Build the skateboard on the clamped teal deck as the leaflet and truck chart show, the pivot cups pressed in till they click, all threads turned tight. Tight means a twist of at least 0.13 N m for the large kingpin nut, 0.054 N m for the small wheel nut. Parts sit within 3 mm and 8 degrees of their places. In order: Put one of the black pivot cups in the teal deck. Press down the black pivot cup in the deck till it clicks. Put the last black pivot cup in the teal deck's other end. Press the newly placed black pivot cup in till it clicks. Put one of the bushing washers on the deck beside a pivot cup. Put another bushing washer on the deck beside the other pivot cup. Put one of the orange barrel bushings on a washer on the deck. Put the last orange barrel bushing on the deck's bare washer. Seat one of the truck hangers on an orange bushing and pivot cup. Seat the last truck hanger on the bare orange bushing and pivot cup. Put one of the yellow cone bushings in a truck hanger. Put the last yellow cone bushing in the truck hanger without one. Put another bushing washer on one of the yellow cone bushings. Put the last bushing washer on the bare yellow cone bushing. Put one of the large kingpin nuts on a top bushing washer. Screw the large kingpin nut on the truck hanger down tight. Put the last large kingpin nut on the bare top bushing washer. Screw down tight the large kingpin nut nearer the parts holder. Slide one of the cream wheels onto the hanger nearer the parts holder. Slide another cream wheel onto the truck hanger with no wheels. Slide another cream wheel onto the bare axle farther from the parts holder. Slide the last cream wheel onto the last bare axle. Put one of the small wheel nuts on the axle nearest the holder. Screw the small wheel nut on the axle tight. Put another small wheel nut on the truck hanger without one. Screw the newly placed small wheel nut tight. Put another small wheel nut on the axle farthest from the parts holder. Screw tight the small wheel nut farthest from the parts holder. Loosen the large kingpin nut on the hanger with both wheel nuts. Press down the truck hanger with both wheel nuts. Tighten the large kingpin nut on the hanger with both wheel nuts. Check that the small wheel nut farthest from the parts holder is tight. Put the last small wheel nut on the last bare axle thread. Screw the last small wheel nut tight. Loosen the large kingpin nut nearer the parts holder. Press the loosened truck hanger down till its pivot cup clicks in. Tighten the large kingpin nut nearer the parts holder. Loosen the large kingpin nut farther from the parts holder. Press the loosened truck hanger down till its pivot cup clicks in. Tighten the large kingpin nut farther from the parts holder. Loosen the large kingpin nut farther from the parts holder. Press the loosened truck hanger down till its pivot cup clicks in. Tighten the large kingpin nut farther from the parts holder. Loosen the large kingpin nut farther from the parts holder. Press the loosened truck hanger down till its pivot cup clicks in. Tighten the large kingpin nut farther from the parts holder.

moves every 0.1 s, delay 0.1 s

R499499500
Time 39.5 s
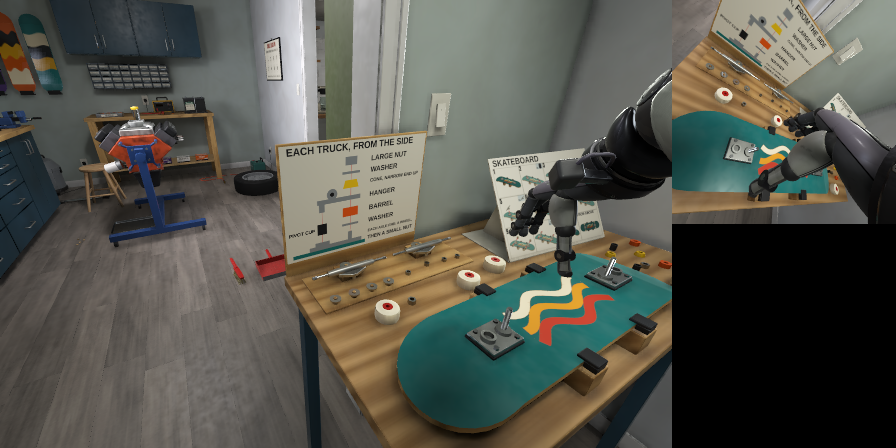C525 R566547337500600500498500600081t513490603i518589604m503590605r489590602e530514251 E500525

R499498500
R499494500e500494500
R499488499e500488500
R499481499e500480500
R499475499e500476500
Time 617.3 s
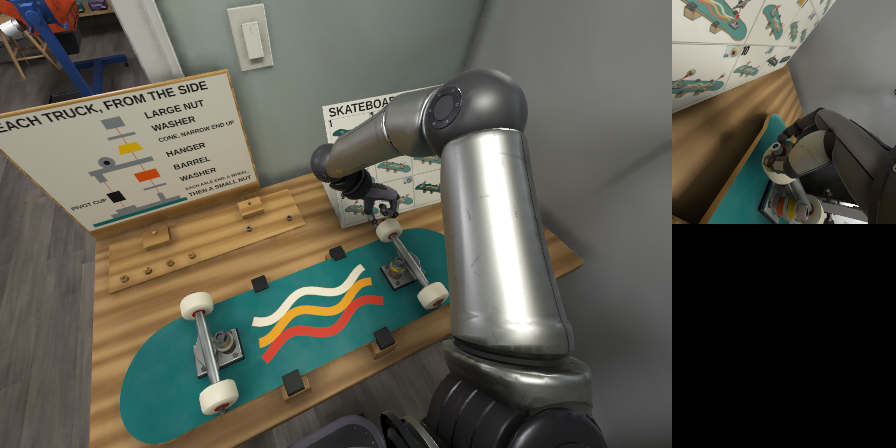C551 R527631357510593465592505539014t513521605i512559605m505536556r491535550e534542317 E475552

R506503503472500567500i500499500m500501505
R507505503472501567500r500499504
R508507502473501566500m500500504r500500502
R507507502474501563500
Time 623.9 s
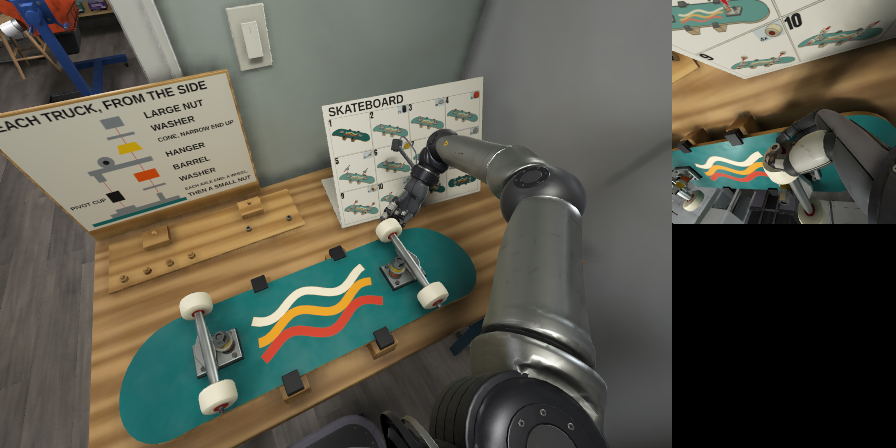C551 R528632358429517432516598507008t513525604i513554605m505536562r492534556e566571317 E475552

R499499499501500498500t500504500i500495500
R500499499501500498500t500504500i501495500
R499499499501500496500t500501500i500498500
R499497499505500487500t500505498i501494498m500500499r500500499
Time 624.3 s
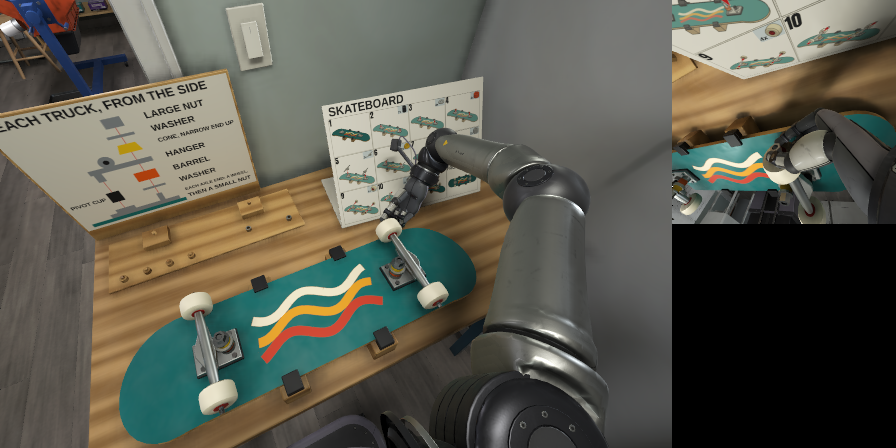C551 R528632358429519432519598508004t513527605i513550606m505536562r492534556e566570317 E475552

R498495498510500476500t501510497i502491496m500500497r500500497
R497493498515499466500t501512496i502489496
R496493497518499460500m500500497
R496493497519499457500t501512496m500500497r500500498
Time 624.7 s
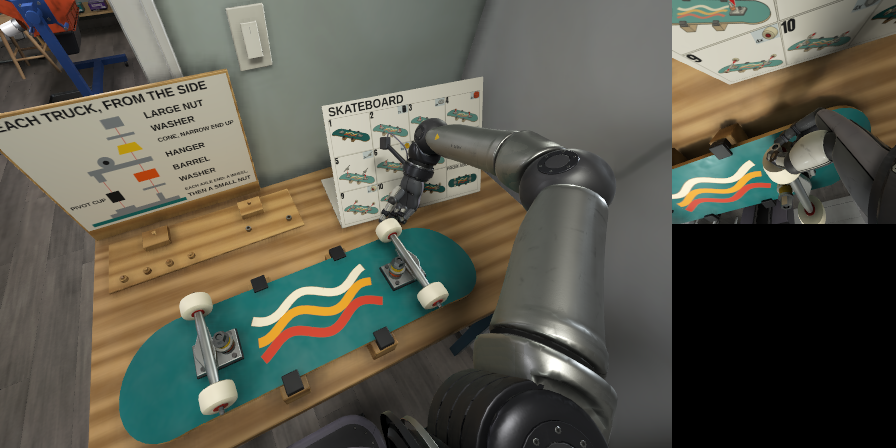C551 R528631358438545435544588518002t513528604i514549605m506536560r492534553e568563315 E475552

R495493497519500456500i501489496r500500498
R495494497519500456500t501511497m500500497r500500498
R494495497519500456500
R494496496519500456500m500500497r500500498
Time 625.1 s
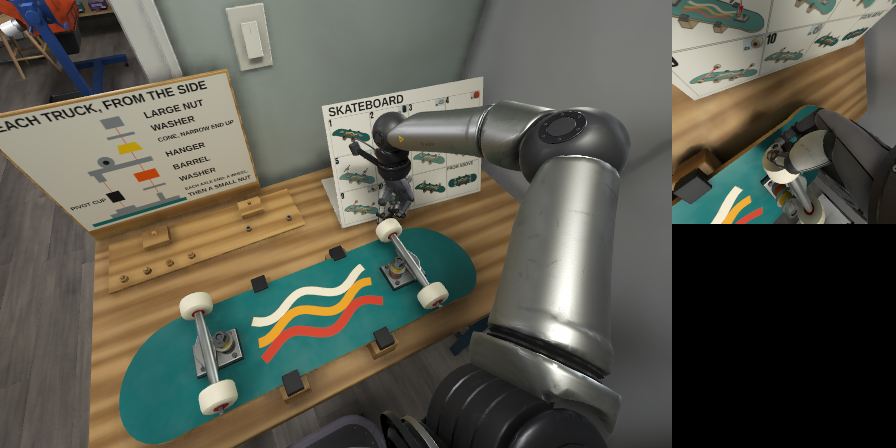C551 R527631357470581449579551534002t513528604i513549605m506536557r492534551e562550315 E475552

R493497496519500456500
R493498496519500456500
R493499496519499456500m500501498r500501498
R493500496519499456500
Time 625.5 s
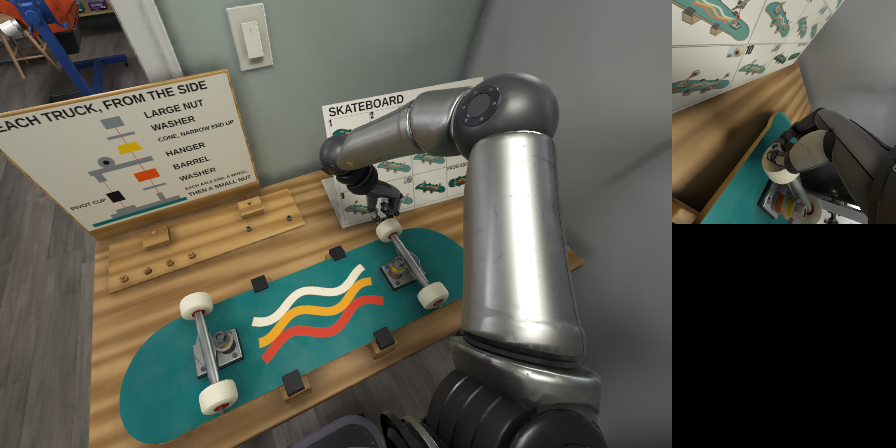C551 R527631357516594469592498540002t513528604i513549605m506536554r492534549e542542317 E475552

R493501496519499457500
R493502496519500457500
R494503496518500459500t502511496r500501499
R495502497513500470500e456536495
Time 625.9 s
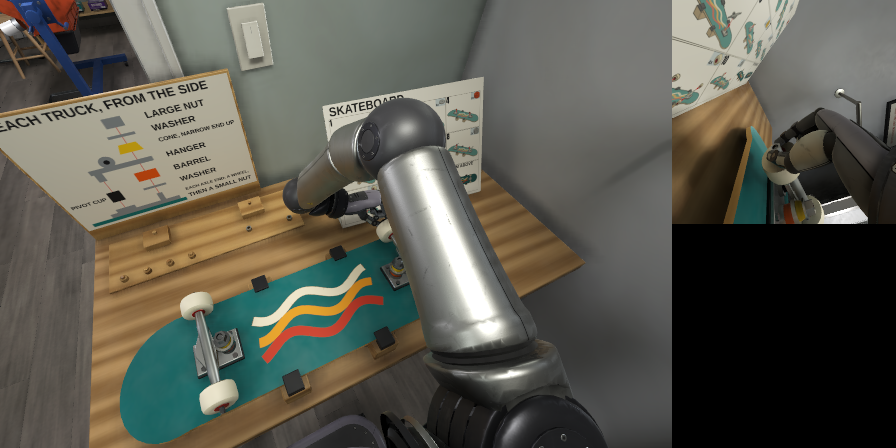C551 R527631357560579488577446534003t513528604i513549605m506537553r492535548e518549318 E475552

hold
hold
hold
hold
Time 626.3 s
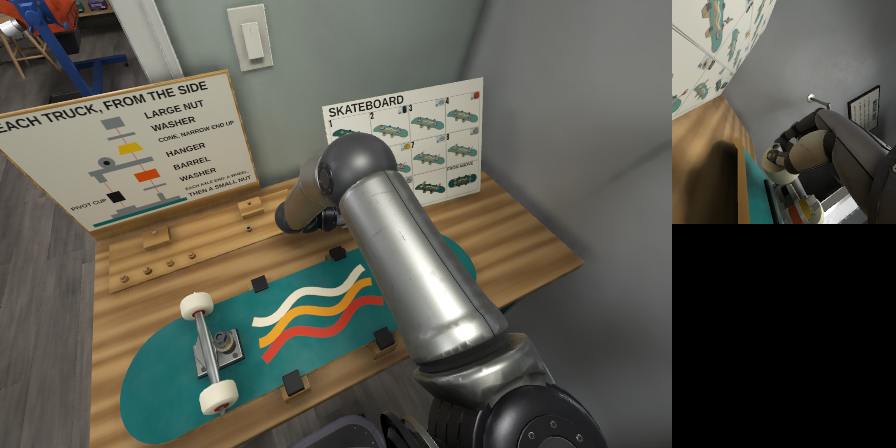C551 R526631357575566495565429528002t513528604i513549605m506537553r492536547e507559317 E475552

R499499499499500501500t501508498i501491497
R499499499499500503500t500503499i500497499
R500498499497500507500t500499500i500501500
R501497499494500513500t500498500i500502500
R504496500488500527500t500496500i500503500
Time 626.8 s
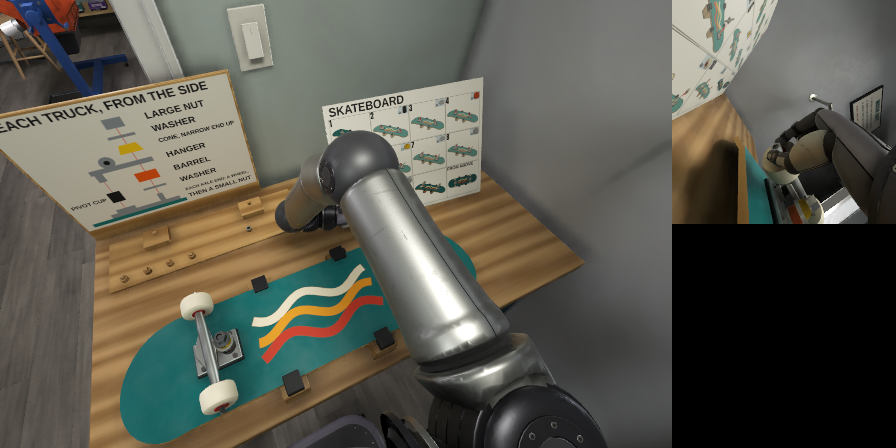C551 R526631357573568494567432529004t513528604i513550606m506537553r492536547e508558317 E475552

R506496501483500541500t500496500i499504500
R507496501479500551500t500494500i499507499m500501503r500499504
R507497502477500555500t500496500m500499504
R506498502477500556500i500504500m500499507r500499504
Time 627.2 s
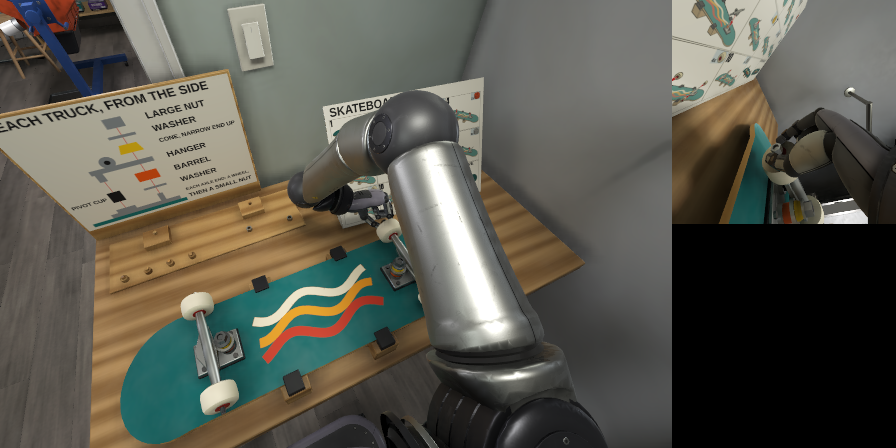C551 R528631357542589480587468538010t512523604i513555606m506538553r492536547e525545318 E475552

R506499503477500556500m500500504r500499505
R506501503477500556500m500501503
R506502503477500556500i500499500m500500502r500499504
R506505502476501556500m499500502r500500502
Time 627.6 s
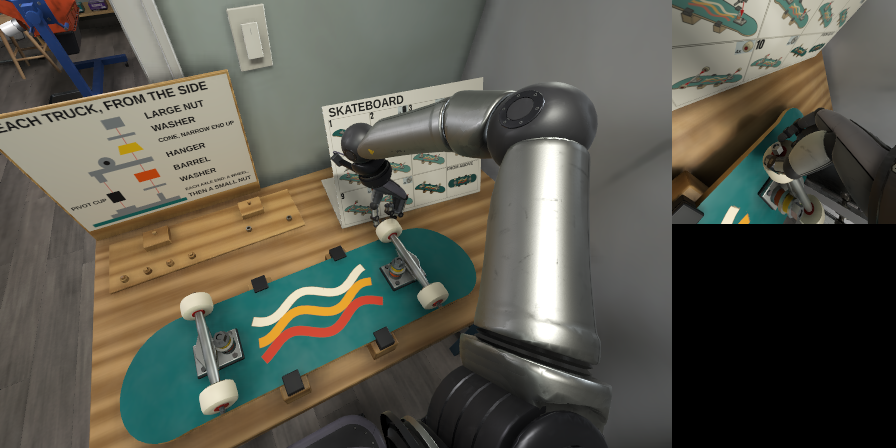C551 R527631357483587454586536537015t512521604i512559606m506537559r492534554e554545316 E475552

R506505502477501556500
R505506502477501555500m500500502
R504506501479500553500
R502505501485500539500
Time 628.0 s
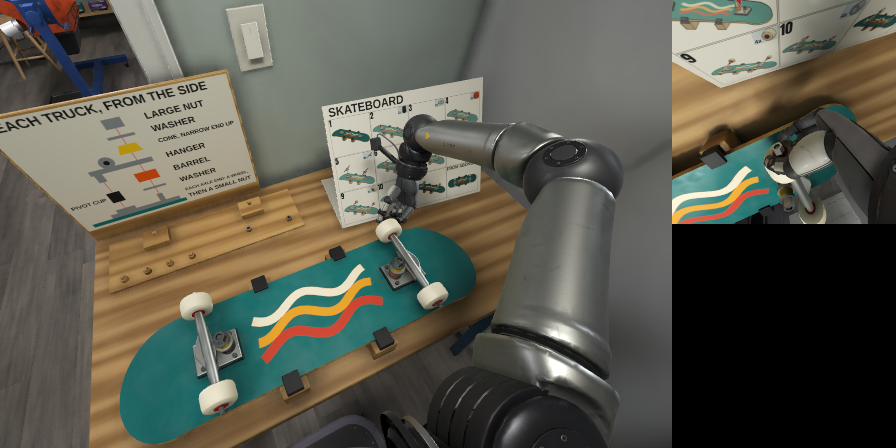C551 R527632357439545435545587518014t512521604i513558605m505537561r492534555e567561315 E475552

hold
R499500499497500509500
hold
hold
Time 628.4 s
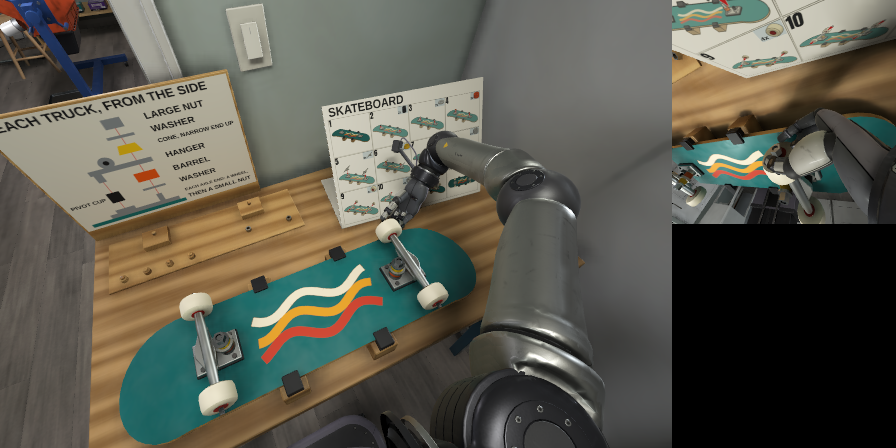C551 R528632358429513431513599505014t512521604i512558605m506537562r492534556e565572317 E475552

hold
R500499499501500499500t500504500i500495500
R500499498501500498500
Ri500494500e507502496
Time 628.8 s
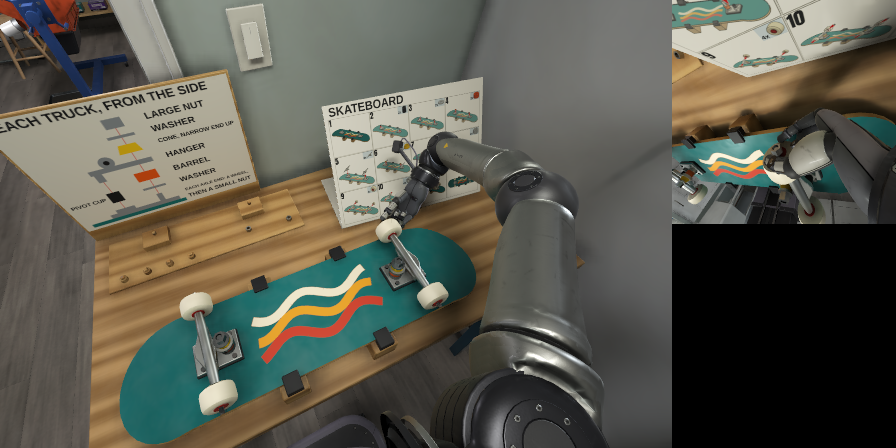C551 R528632358429513431512599505012t512522604i512556606m506537562r492534556e565573317 E475552

R500499499501500498500t500503500i501494500
R499499499501500498500t500503500i501494500
R499499499501500498500i501494500
R499499499501500498500t500503501i501494500e505501498
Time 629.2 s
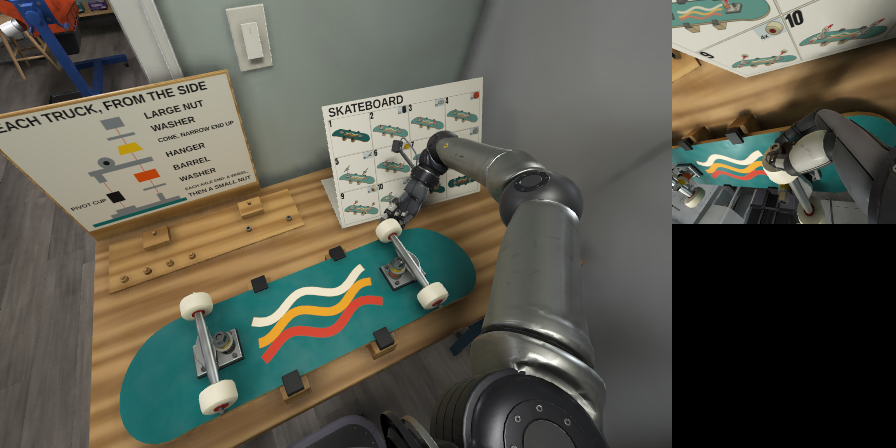C551 R528632357429515431515599506005t513526604i513550606m506537562r492534556e566572317 E475552

R499498499502500496500t500501500i500496499
R499496499506500487500t501506498i501493497m500500499r500500499
R498494498510500476500t501511496i501490495m500500497r500500497
R497492497515500465500i502489495
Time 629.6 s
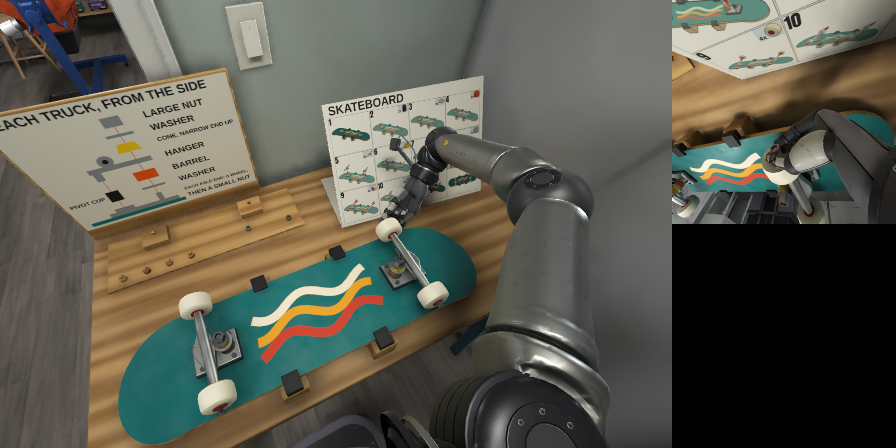C551 R528631357431523432523597510004t512527604i513548606m506537562r492534555e568571316 E475552

R496492497518500460500t501511497i502488496m500500497
R496492498519500457500t501510497m500500497r500500498
R495493497519500456500i502487496r500500498
R494494497519500455500m500500497r500500498
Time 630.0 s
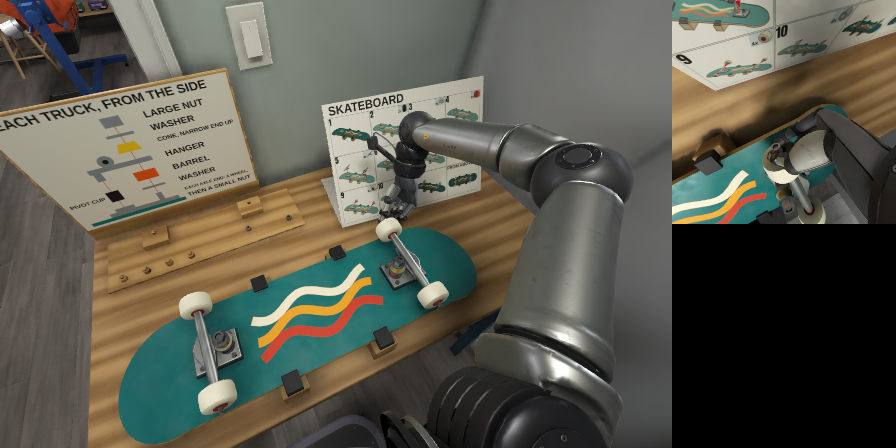C551 R528631357450563441562574527002t512528604i513549606m506537558r492534552e569560314 E475552

R493495496519500455500
R493496496519499455500m500500498r500500498
R493496496519499455500m500500498
R493498496519499455500
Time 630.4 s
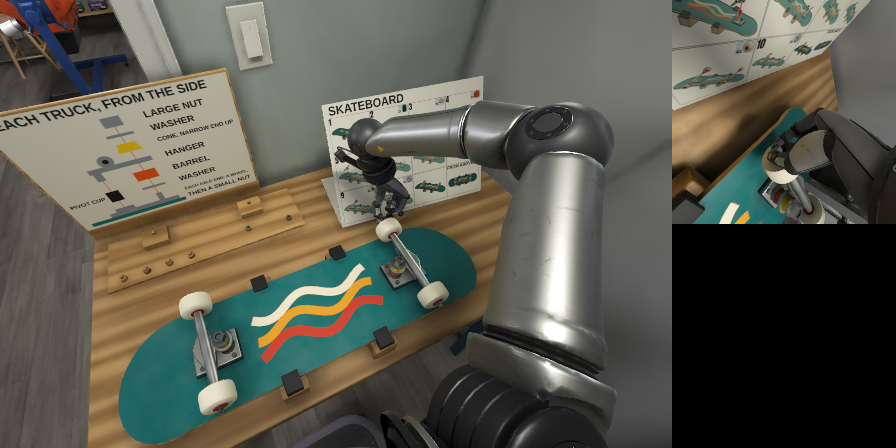C551 R527630357491590458588527538002t512528604i513549606m506537555r492534550e558549316 E475552

R492499495519500455500m500500498r500501498
R492500495519500455500
R493501495519500455500e423517504
R493502495519500455500e419528499
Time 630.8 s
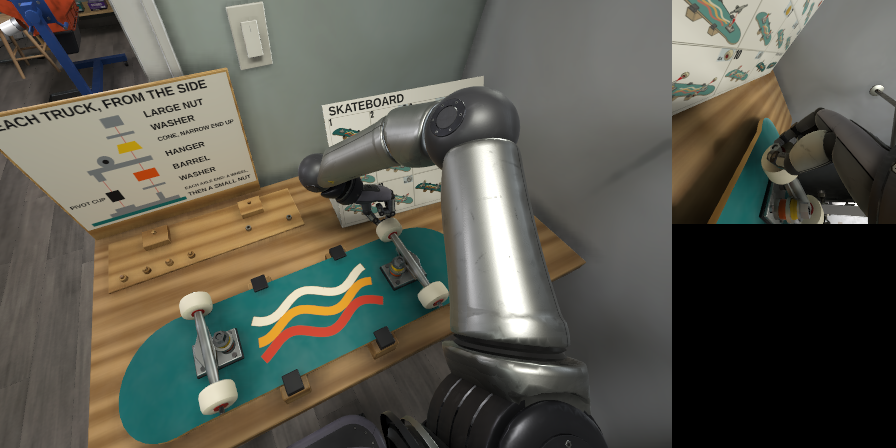C551 R527630357538590478588472538003t512528604i513548606m506537553r492535548e536547319 E475552

R493503496518499458500m500501499r500501499e420534492
R494502497513499470500e440529490
hold
hold
